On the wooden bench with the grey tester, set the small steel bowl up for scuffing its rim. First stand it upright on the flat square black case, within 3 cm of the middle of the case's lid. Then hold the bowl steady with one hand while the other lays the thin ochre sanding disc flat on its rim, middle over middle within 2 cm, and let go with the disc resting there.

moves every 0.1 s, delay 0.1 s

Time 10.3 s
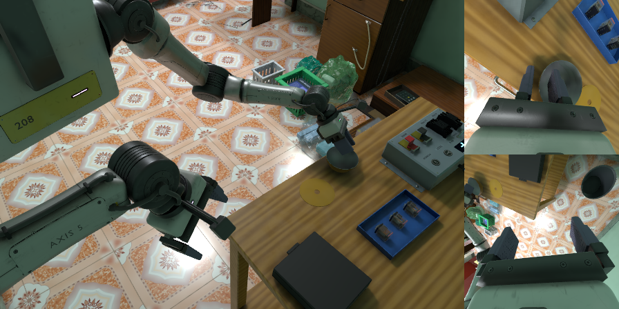C547 R487635334539591512460529413094e405588278 L587701440559568457462477410028e481673483

hold
hold
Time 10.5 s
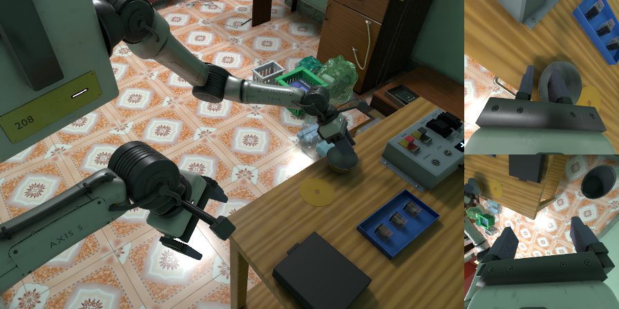C547 R487635334539591512460529413094e405588278 L587701440559568458463477410028e481673483

L500500500500500500492
hold
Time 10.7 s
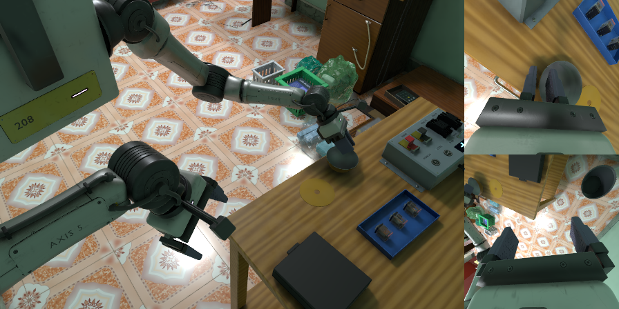C547 R487635334539591512460529413094e405588278 L587702440559568458463477410020e481673483

L500500500500500500495
hold
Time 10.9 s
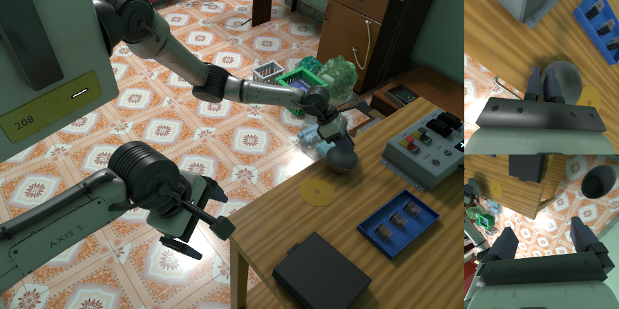C547 R487635334539591512460529413094e405588278 L587702440559568458463477410012e481673483

L500500500500500500497
hold
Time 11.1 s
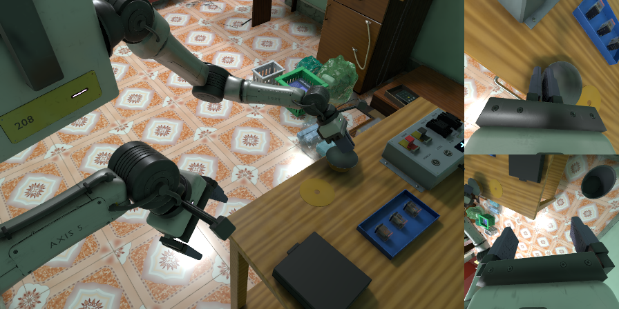C547 R487635334539591512460529413094e405588278 L587702440559568458463477410007e481673483

hold
L500496500e499502498
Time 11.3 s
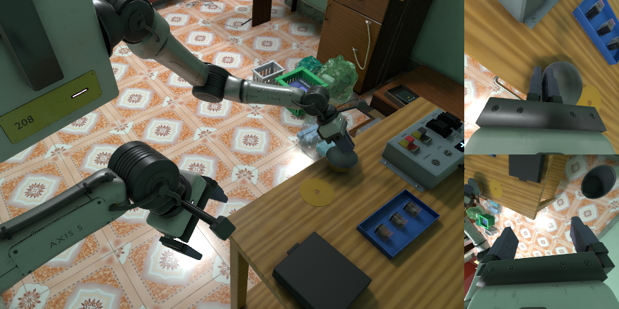C547 R487635334539591512460529413094e405588278 L587702440559568458463477410007e481673483

L500490500
L500482500
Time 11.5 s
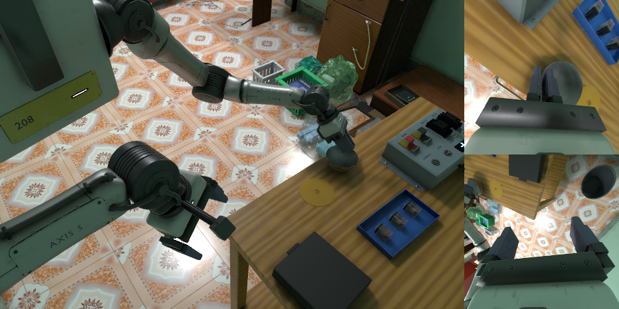C547 R487635334539591512460529413094e405588278 L587701440559568458463477410007e481673483

L500474500
L500473501
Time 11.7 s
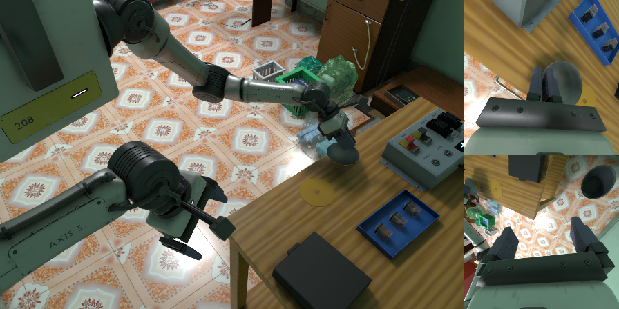C547 R487635334539591512460529413094e405588278 L586696440559568458463477410007e481673483

L500478500
L500487500
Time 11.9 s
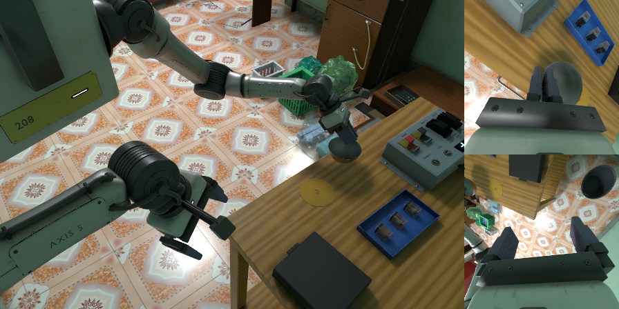C547 R487635334539591512460529413094e405588278 L587691440560568458463477410007e482671485

hold
hold
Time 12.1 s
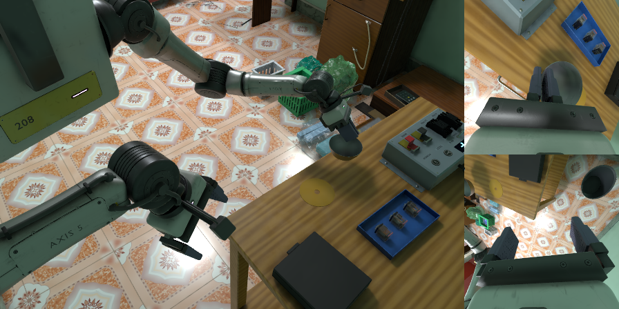C547 R487635334539591512460529413094e405588278 L586689440559568458463477410007e482671485

hold
L498498491499503500500
L496497481499505500500
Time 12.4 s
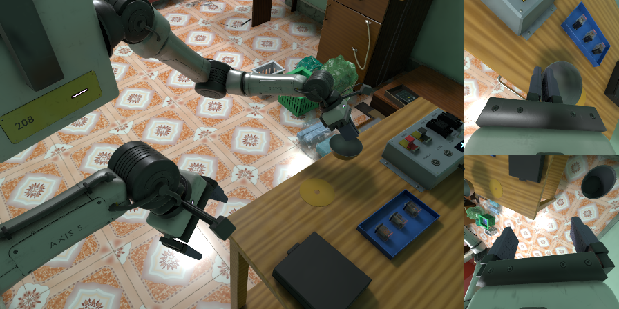C547 R487635334539591512460529413094e405588278 L586689440559568458463477410007e483671485

L492495467500508500500
L489495456500511500500
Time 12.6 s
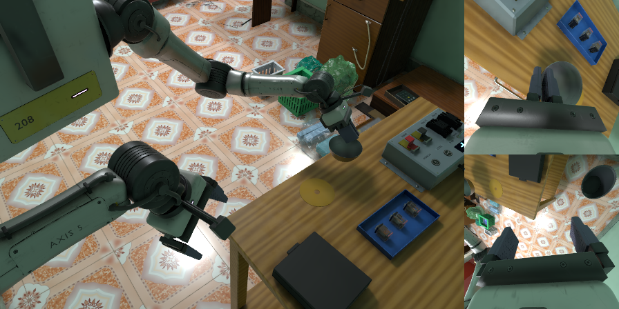C547 R487635334539591512460529413094e405588278 L586688437558568455459476412007e483671485

L487494449500513500500e508503482
L486495447500513500500
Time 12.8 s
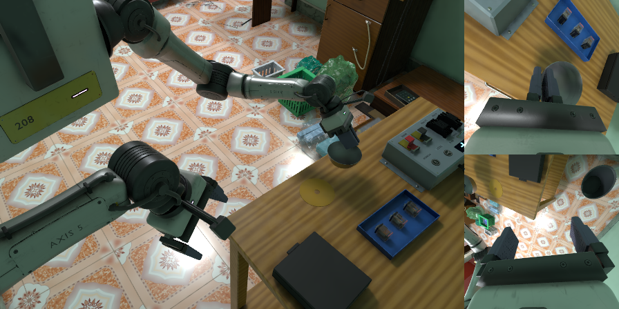C547 R487635334539591512460529413094e405588278 L583687428555568451453477415007e485671483

L486496446500513500500
L486497446500514500500
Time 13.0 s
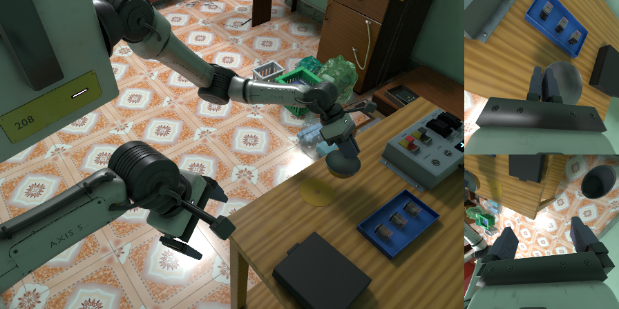C547 R487635334539591512460529413094e405588278 L581686417550568446445477420007e486672478

L486498446499514500500
L485499446499514500500
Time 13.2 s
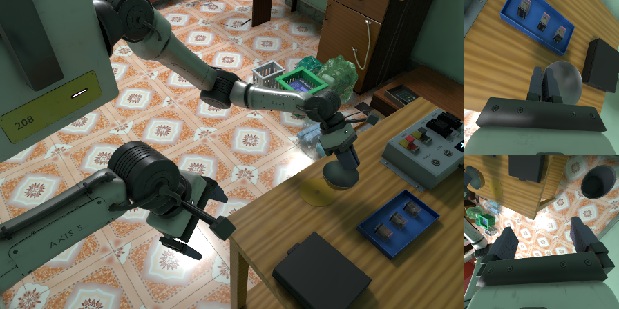C547 R487635334539591512460529413094e405588278 L578685406544568442438477425007e489672474

L485500446500514500500e510502470
L485500446500514500500
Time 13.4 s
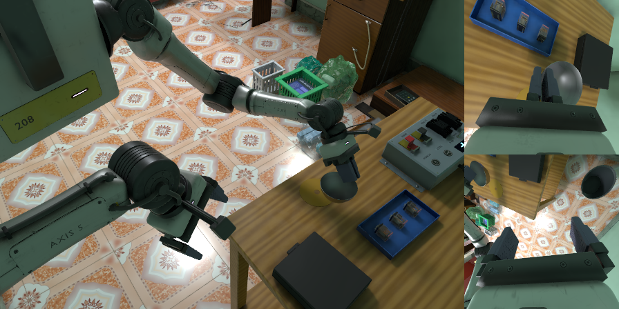C547 R487635334539591512460529413094e405588278 L575685395539568437431476432007e491672469

L486499446500513500500
L486499446500513500500
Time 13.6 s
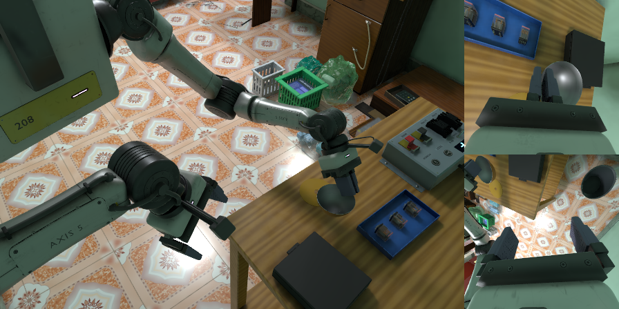C547 R487635334539591512460529413094e405588278 L572685384532568434424477439007e493672462

L485499446500514500500
L485500447499514500500e508495462
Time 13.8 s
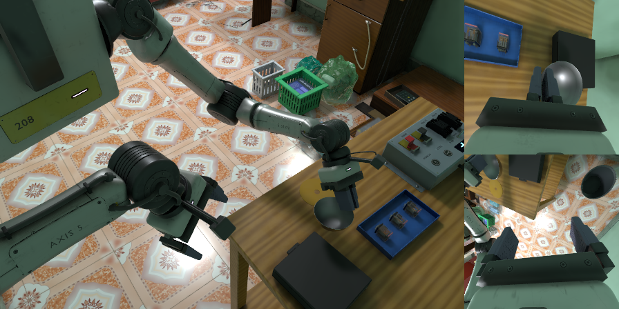C547 R487635334539591512460529413094e405588278 L569685372526568432419477446007e496671455

L486499448499513500500e507494461
L486500451500512500500e507493463
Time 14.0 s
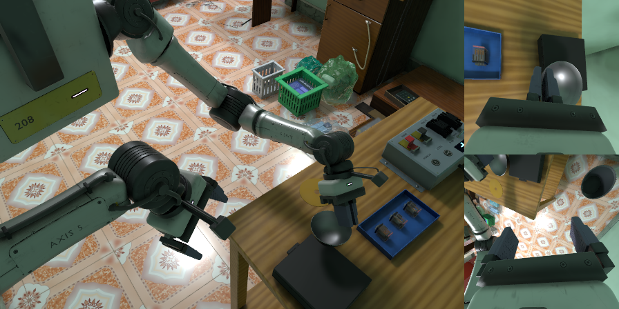C547 R487635334539591512460529413094e405588278 L566685361519568429414477455007e498670448

L489504461500510500500e505494470
L492510473500507500500
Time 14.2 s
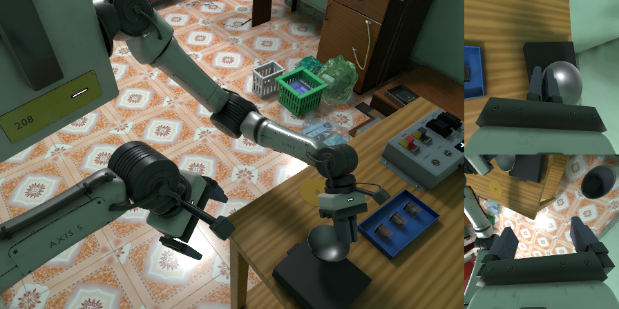C547 R487635334539591512460529413094e405588278 L563685351513568428410477463007e499669440

L496514486500504500500
L498513494
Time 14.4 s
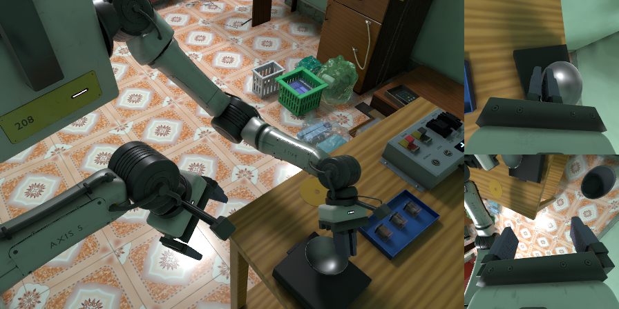C547 R487635334539591512460529413094e405588278 L561687345509568427408477468007e499668435

L500509500
hold
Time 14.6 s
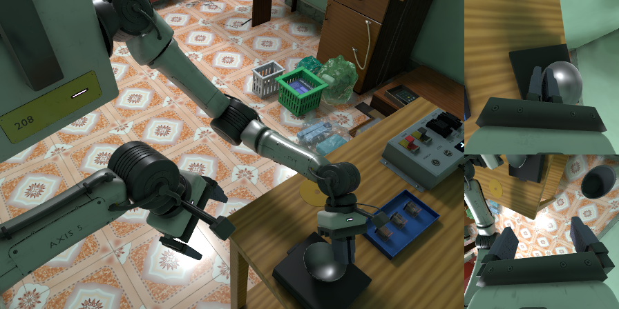C547 R487635334539591512460529413094e405588278 L561690343507568427408477469007e499668434

hold
L501500500
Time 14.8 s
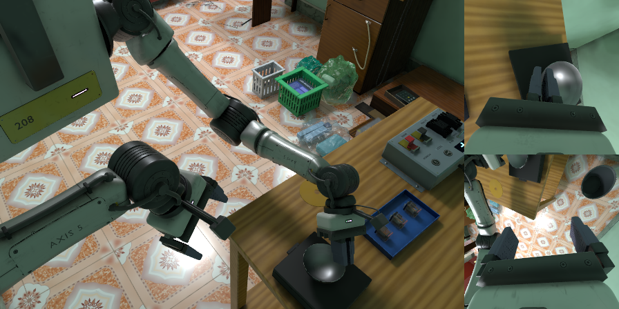C547 R487635334539591512460529413094e405588278 L560691343507568427408477469007e499668434

hold
hold
L500500500500500500521
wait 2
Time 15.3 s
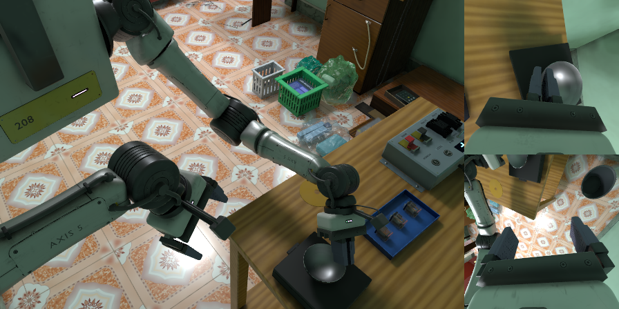C547 R487635334539591512460529413094e405588278 L561691343508568427408477469007e499668434

hold
hold
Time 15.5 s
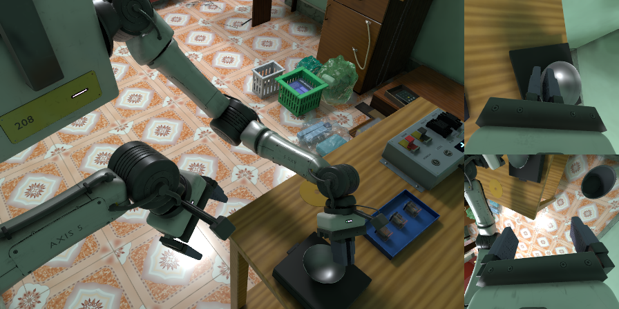C547 R487635334539591512460529413094e405588278 L561691343508568427408477469014e499668434

hold
R501501500 L500499501
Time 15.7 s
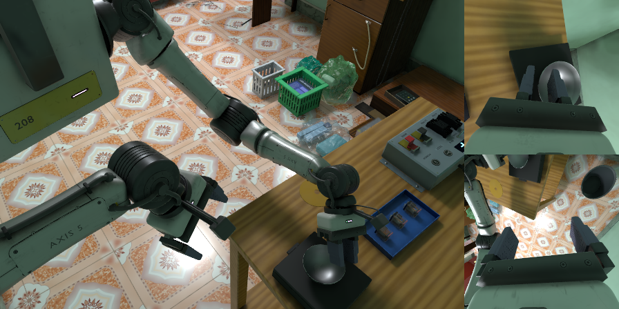C547 R487635334539591512460529413094e405588278 L561691343508568427408477469028e499668434

R505506500499498498500 L499493506
R511512501498496495500 L498486514
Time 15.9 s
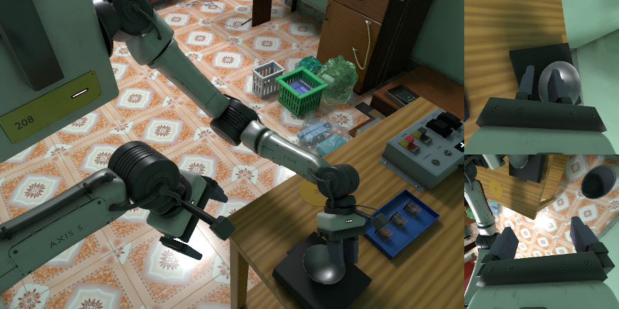C547 R487635334539591512460529413094e405588278 L561691343508568427408477469028e499668434

R518521502497493491500 L498479524499498502500
R525527502496490488500 L498477529498495504500
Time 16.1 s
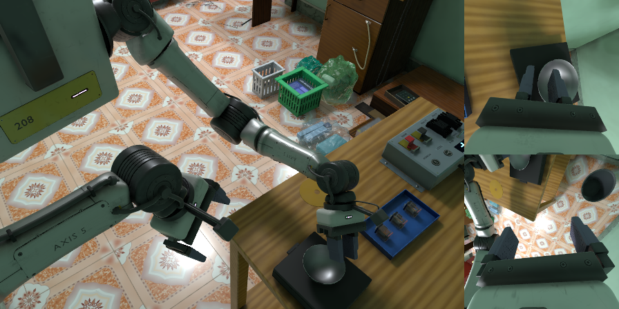C547 R489637334542590512464529411094e406590278 L560688346508568427408477469028e499668436

R528532501495489486500 L499483528497491507500
R530533501494489485500 L500492523496487509500
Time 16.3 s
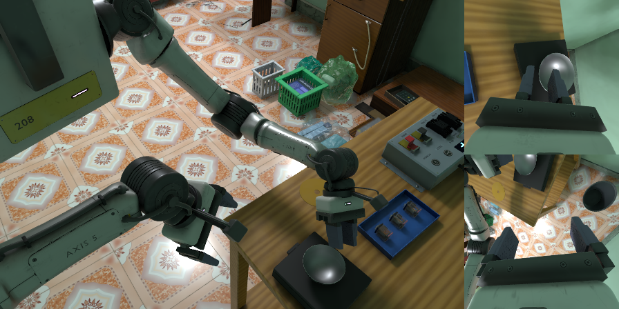C547 R494643334548587513472529408094e407595279 L560683352508567426410474466028e499669442

R530534502494488484500 L500498520495485511500e486511512
R530533502495488484500 L500499520495485511500e485512510
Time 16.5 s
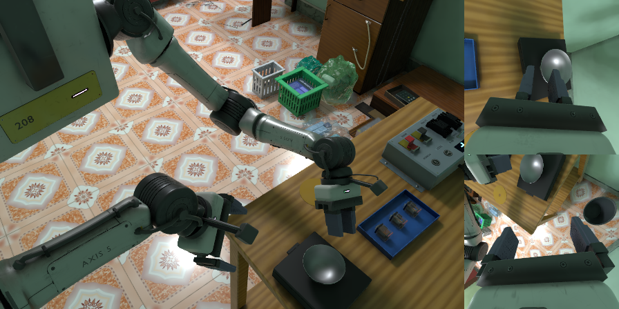C547 R500650334556582514482528406094e409601280 L560681357511566425415468459028e497670446

R530533502495488485500 L500499521495485511500
R530533502494488485500 L501499521495484511503
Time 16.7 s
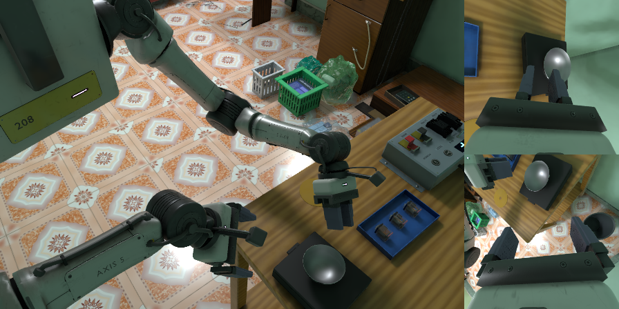C547 R507656335563576516494525403094e411607282 L560681361514564424422459452028e494673448

R530533502494488485500 L501499520495484511500
R530533502495489484500 L500500520495485510500
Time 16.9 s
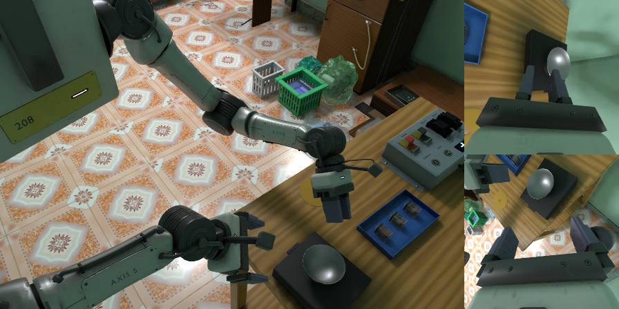C547 R513663335569570518504521402094e413613284 L560681365517562424432452445028e491675450

R530533502495489484500 L500502520495485510500
R530532502495488485500 L501504521495484511500
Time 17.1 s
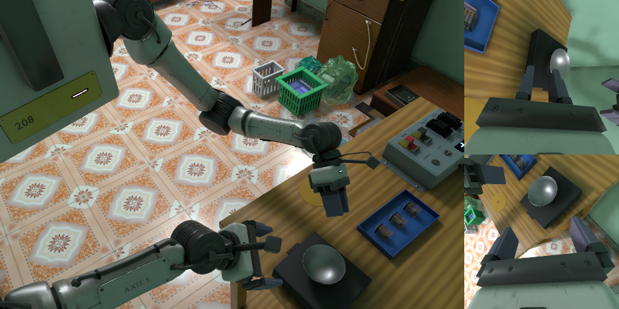C547 R519670336575563522515517402094e416619287 L560680369521561424442445440028e489677452

R530529502494489485500 L501505520495484511500
R530525501495490486500 L501506520495485511500
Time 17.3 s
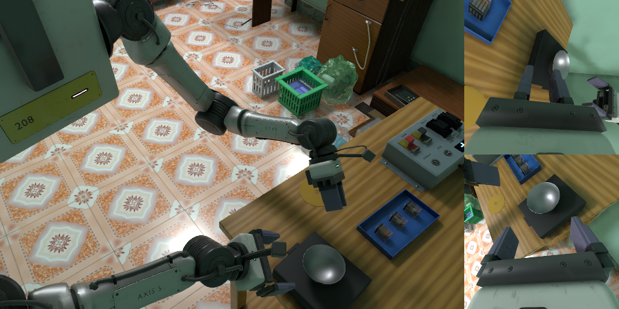C547 R525677336579556526524511404094e419624292 L560681374525560424454439436031e485679454

R523519502496492490500 L500506520495485511500e482509501
R516510501498495493500 L500506521495485511500
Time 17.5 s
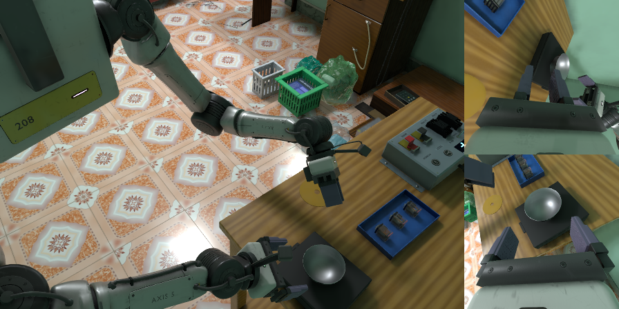C547 R531683337582549530532505405094e423627297 L560682378529559425466433434031e482680455

R508505500499498496500 L500506519495484510500
R504503499 L501507520495484511500
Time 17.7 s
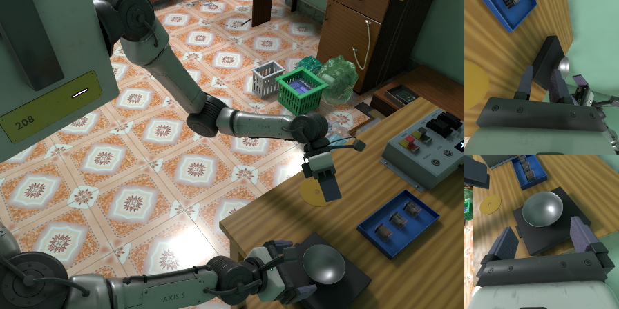C547 R535685337583545533537501407094e426628301 L561683382532559426479428434031e478682455

L500506520495485511500
R501500500500500500500 L501506521495485511500
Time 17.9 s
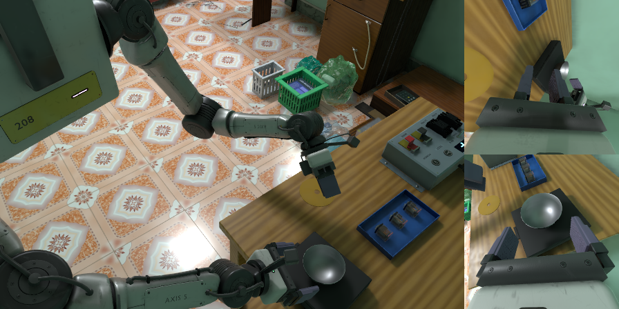C547 R535685337584544533537500407094e426629302 L561685386536559428492425434031e475684455

L501509521495484510500
L500514521495484510500
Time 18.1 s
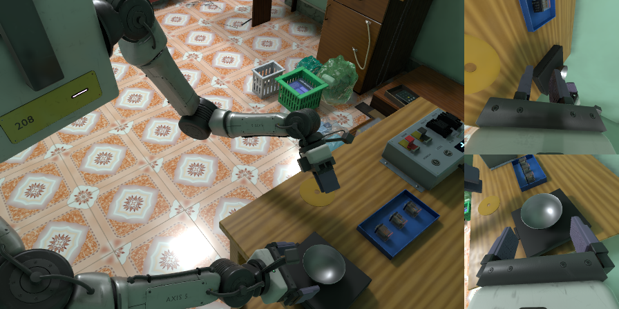C547 R536685337584544533537500407094e427629302 L561686391539560430505422437031e472685455

L500521521495485510500
L500525521496487510500
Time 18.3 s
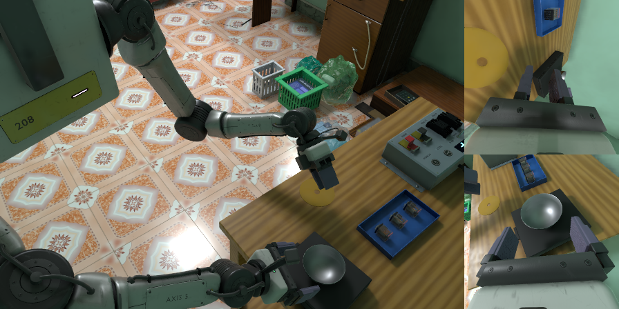C547 R536685337584544534537500407094e427629302 L561689395543560432518421441031e469686455

L500524517497490508500
L500518511498493505500
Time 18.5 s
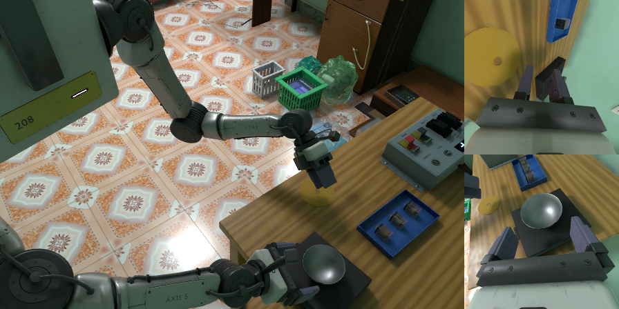C547 R536685337584544533537500407094e427629302 L561694400545561435529421446031e465687455

L500511506499496502500
hold
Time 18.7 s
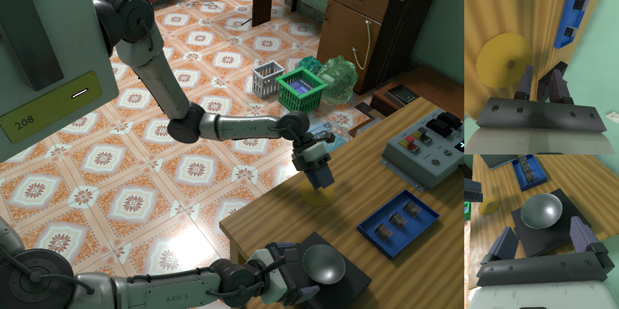C547 R536685337584544533537500407094e427629302 L561698402546562436535421449031e463688454

L501501501500499500500
hold
